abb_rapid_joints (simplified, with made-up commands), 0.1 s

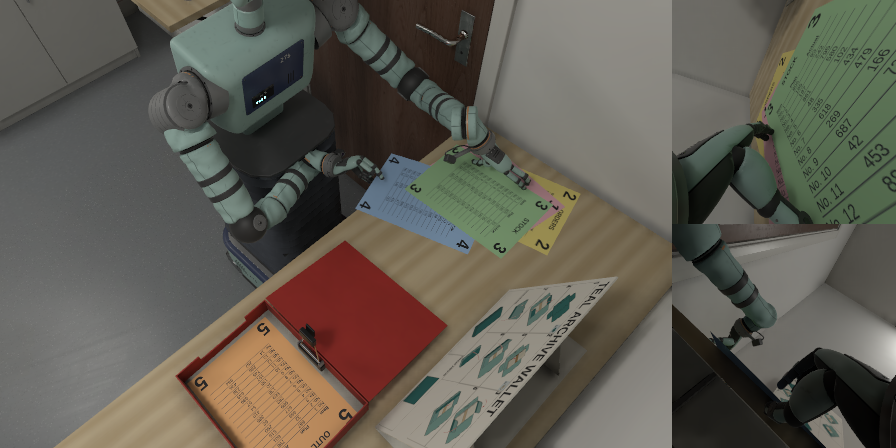R joints 49 14 -97 104 -29 -118 135, 381 79 5, 88 23 -41, 40 11 91, 11, tips 13 23 104, 13 56 105, 5 36 62. L joints 41 30 -14 95 38 -109 56, 600 301 -2, -3 33 -94, -99 -12 -1, 81, tips 13 31 89, 18 -110 90, 3 -111 91. Torso joints 182. Base. Camera 953 -542 1048, -44 36 -83, 70 71 -7
T_ROB_R: MoveAbsJ [49.4,14.2,-97.0,103.8,-29.1,-118.1,135.2], v10, fine, tool0;
T_ROB_R: g_MoveTo 11.1;
T_ROB_R: Set_thumb [13.0,22.6,104.5];
T_ROB_R: Set_index [12.9,56.4,105.5];
T_ROB_R: Set_middle [5.3,36.2,61.8];
T_ROB_L: MoveAbsJ [41.1,29.7,-13.6,95.2,37.7,-108.6,56.1], v10, fine, tool0;
T_ROB_L: g_MoveTo 80.6;
T_ROB_L: Set_thumb [12.8,31.2,88.8];
T_ROB_L: Set_index [17.7,-110.1,89.8];
T_ROB_L: Set_middle [3.5,-110.9,90.8];
Set_torso [181.5];
Set_base [0.0,0.0,0.0];

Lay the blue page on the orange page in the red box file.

T_ROB_R: MoveAbsJ [49.9,14.3,-96.5,103.3,-28.9,-117.3,135.2], v50, fine, tool0;
T_ROB_R: g_MoveTo 6.6;
T_ROB_R: Set_thumb [13.0,24.8,103.7];
T_ROB_R: Set_index [12.8,54.1,104.7];
T_ROB_R: Set_middle [5.3,36.2,61.5];
T_ROB_L: MoveAbsJ [41.1,29.7,-13.7,95.1,37.6,-108.3,56.1], v10, fine, tool0;
T_ROB_L: Set_thumb [14.6,31.3,89.6];
T_ROB_L: Set_index [18.6,-110.0,89.7];
T_ROB_L: Set_middle [3.4,-111.0,91.1];
Set_base [0.0,-0.1,0.0];
